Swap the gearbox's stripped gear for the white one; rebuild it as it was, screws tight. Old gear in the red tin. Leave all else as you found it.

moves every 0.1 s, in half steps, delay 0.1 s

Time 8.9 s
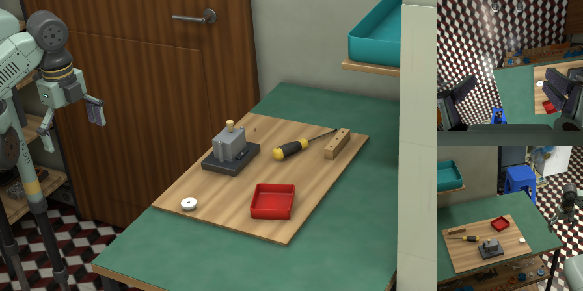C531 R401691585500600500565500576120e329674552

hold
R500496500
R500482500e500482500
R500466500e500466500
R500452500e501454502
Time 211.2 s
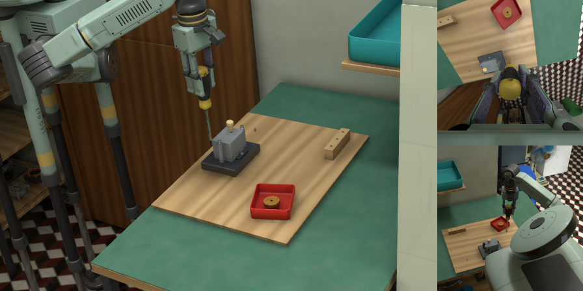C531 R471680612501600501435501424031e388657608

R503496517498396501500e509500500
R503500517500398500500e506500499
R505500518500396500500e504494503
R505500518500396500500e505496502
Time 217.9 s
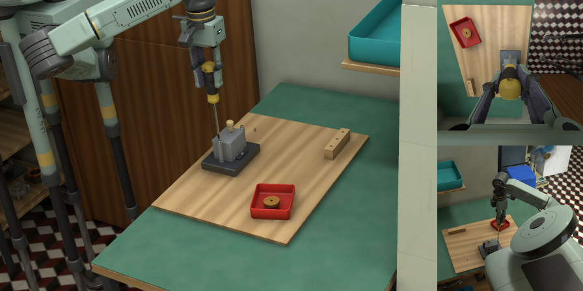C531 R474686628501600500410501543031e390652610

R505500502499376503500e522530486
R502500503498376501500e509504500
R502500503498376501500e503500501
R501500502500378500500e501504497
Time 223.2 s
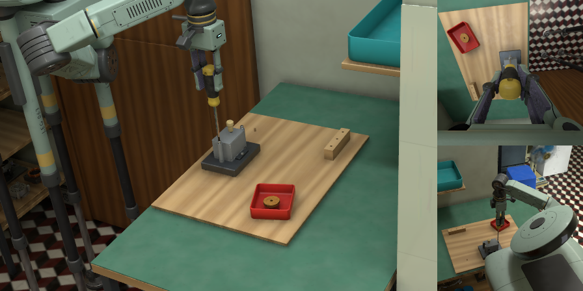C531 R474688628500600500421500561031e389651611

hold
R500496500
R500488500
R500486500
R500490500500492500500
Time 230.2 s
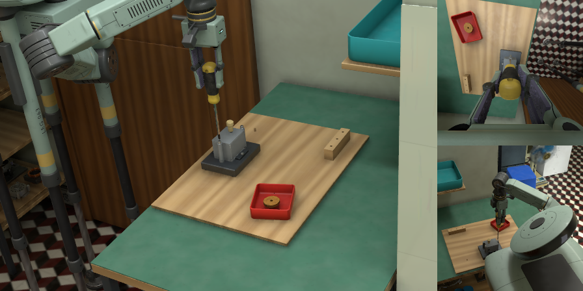C531 R474686628500600500405500531031e391654609

R502500503498378501500e516520491
R502500503498376501500e508504498
R501500502500374500500e501496502
R501500502500378500500e501498502
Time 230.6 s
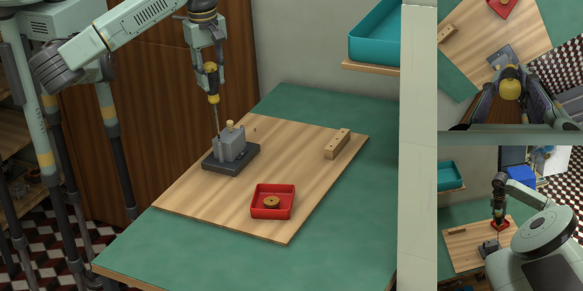C531 R475686628500600500416500446031e395660607

R501500502500376500500e502502499
R499500503500376500500e501498502
R499498503500374500500e498496501
R498498501500374500500e502502499
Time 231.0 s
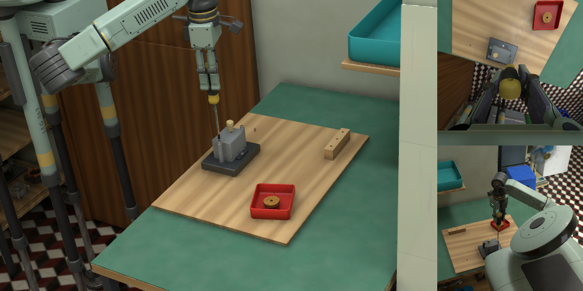C531 R475686629500600500488500401031e395660607

R498500501500376500500e500500500
R498502501500374500500e498498501
R498498501500378500500e495494503
R496498500500376500500e498498501
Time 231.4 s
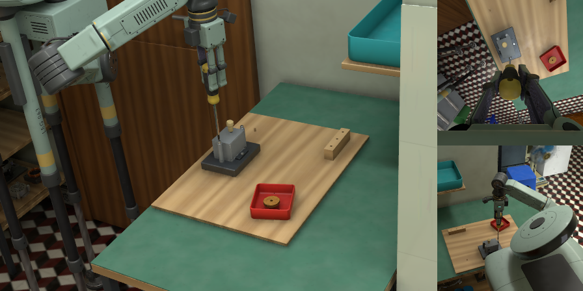C531 R475686629500600500571500429031e394660607

R497500499500376500500e498498501
R497500499500378500500e498498501
R498500501498374501500e502502499
R499500498500374500500e499504498
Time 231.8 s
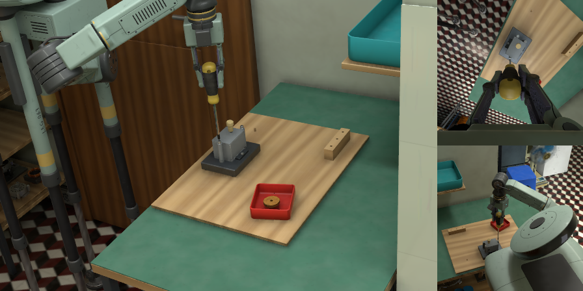C531 R474686629500600500600500510031e394659607

R499500498500376500500e498498501
R498498497500384500500e501506497
R499498498500426500500
R500500500500468500500
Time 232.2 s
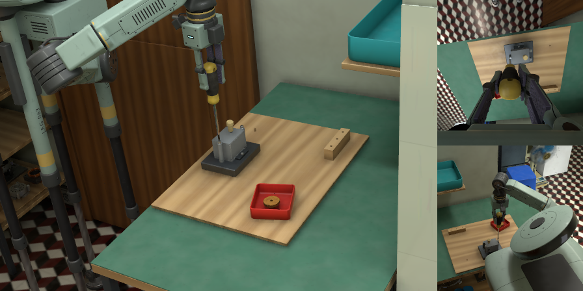C531 R474686629500600500556500583031e394660607

hold
hold
R500502500
R499506503
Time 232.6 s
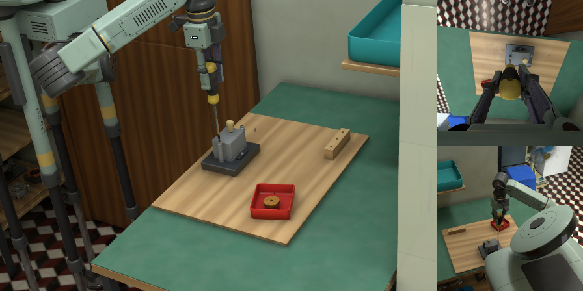C531 R474686629500600500544500590031e394661606

R499510503e492494502
R499510503500508500500e486484508
R501506502500550500500e481468515
R501506502500594500500
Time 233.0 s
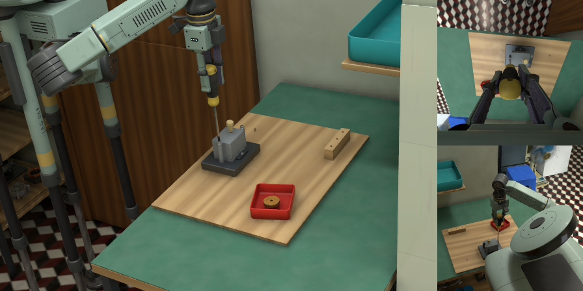C531 R474688629500600500546500589031e393660607

R502508503500620500500
R502508503500622500500e487474514
R504508503500622500500e497488506
R503508498503622501500e502502499
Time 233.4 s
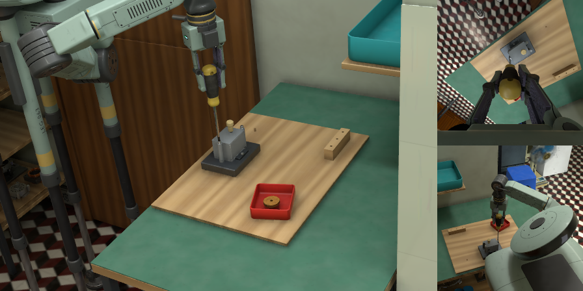C531 R474688630500600499595500532031e389651611

R502508499502626499500e504508495
R503508501500622500500e504510495
R503508498501622502500e504508495
R503508496503626501500e502502499
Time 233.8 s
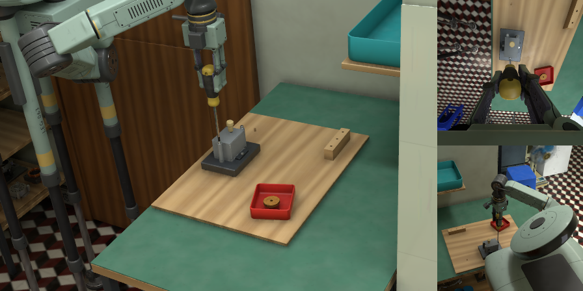C531 R475688630501600500585499448031e389652611

R501508497502624499500e501504497
R502508499500624500500e501504497
R503508498501622502500e504508495
R500508496503624501500e502504499
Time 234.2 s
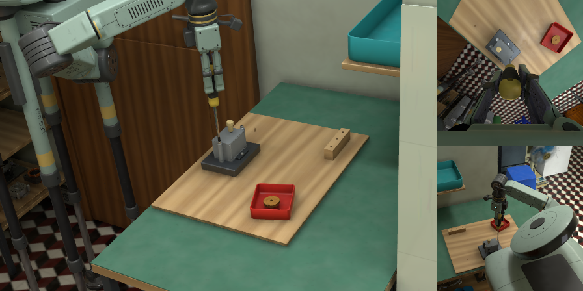C531 R475688629501600499512499401031e390651611

R498508497502626499500e498506497
R496508497502626499500e498506497
R502508499501626502500e498498501
R499506498503624501500e500502500
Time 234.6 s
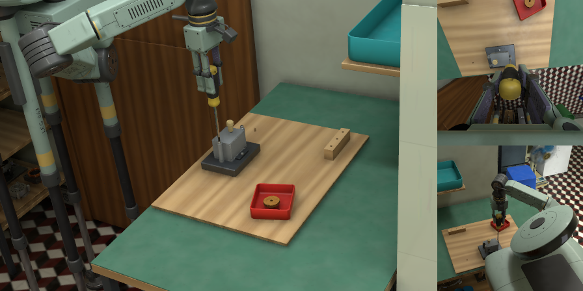C531 R475688628501600499430500429031e389652611

R497506499502622499500e500510496
R496506497502626499500e499512494
R497506499502624499500e495496503
R499506503500614500500e497496502
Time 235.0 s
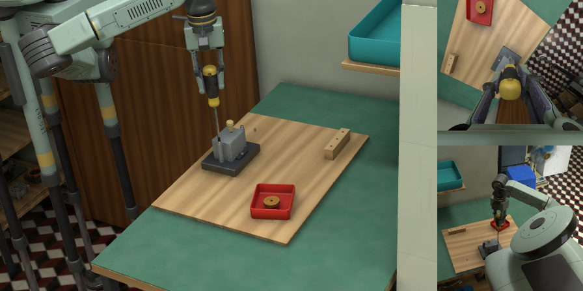C531 R474688628500600500401500510031e389652611

R498506501500572500500e503506496
R502506499501530502500
hold
R500506500500500500500
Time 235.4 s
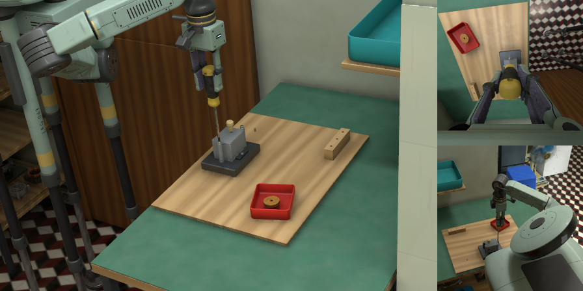C531 R474688628500600500421500561031e389652611

hold
hold
R500498500
R501490502
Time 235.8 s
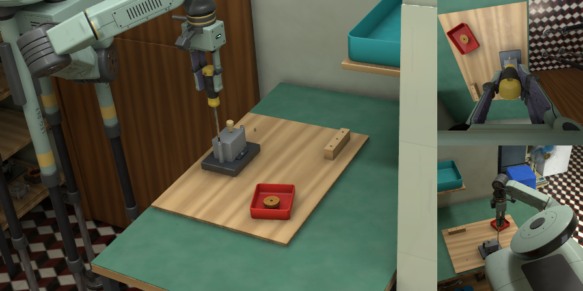C531 R474688628500600500421500561031e389652611

R500488500
R500490500500490500500
R502496499500450500500
R503498498500406500500
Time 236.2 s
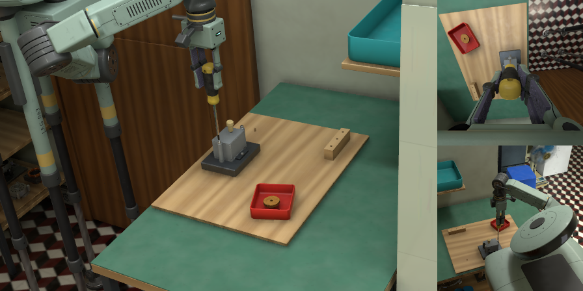C531 R474686628500600500419500559031e389651611

R503500498500380500500
R502500499500376500500e521534484
R501500502500374500500e507508496
R502500503498376501500e504500500
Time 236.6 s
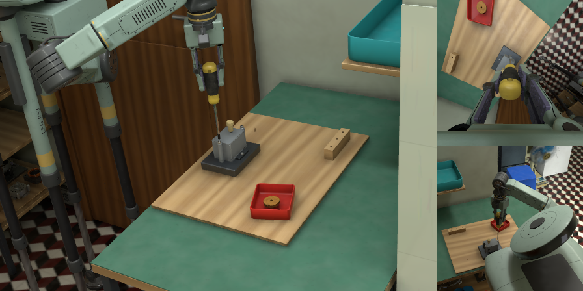C531 R475686628500600500401500487031e394659607

R505500504498376501500e506502499
R503502501500376500500e501498502
R499500503500376500500e498498501
R499498503500378500500e501504497
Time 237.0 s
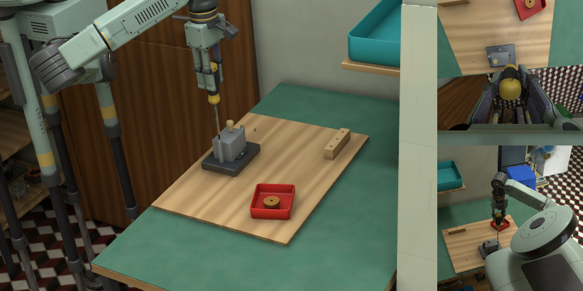C531 R475686629500600500449500414031e395659607

R499500503500376500500e500500500
R498500501500376500500e497496502
R497500502500376500500e500502500
R498498501500378500500e502502499
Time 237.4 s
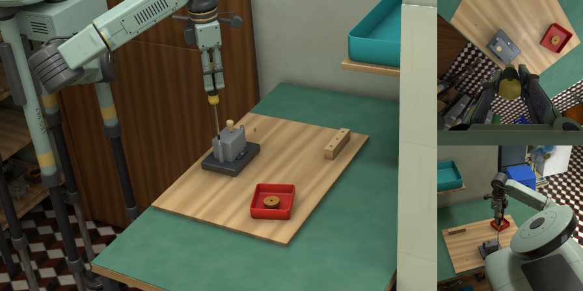C531 R475686629500600500535500406031e394659607

R498500501500378500500e498498501
R498500501500376500500e500500500
R496500500500376500500e501506497
R497500499500376500500e498498501
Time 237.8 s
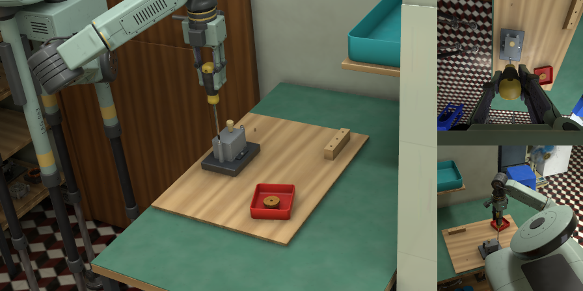C531 R475686629500600500595500468031e394660607

R499498498500374500500e498496501
R498498501498376501500e502502499
R499500498500374500500e500502500
R499500498500382500500e500502500
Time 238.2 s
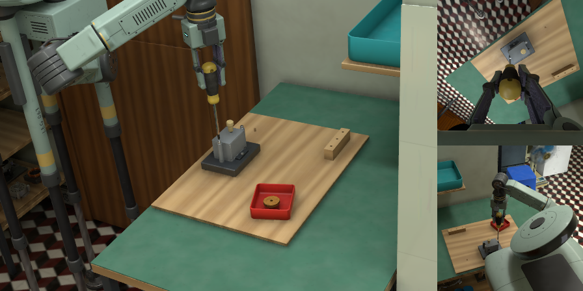C531 R474686629500600500585500553031e394660606

R499500498500426500500
R501500497500470500500e500500500
R501500497
R500498500
